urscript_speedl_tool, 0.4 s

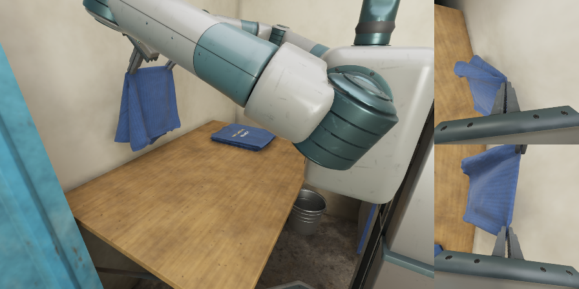R -227 97 1131, -66 70 28, -61 -71 36, 6. L -340 94 945, -55 69 47, -60 -72 34, 3. Base. Camera 538, 0 41 91, 100 1 0

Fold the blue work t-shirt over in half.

speedl(in_tool([0.003, -0.001, 0.000, -0.01, 0.00, 0.00]), a=5) # right
rq_move(246) # right
speedl(in_tool([0.001, 0.001, 0.000, 0.00, 0.00, 0.00]), a=5) # left
rq_move(252) # left
set_base([0.000, 0.000, 0.000])
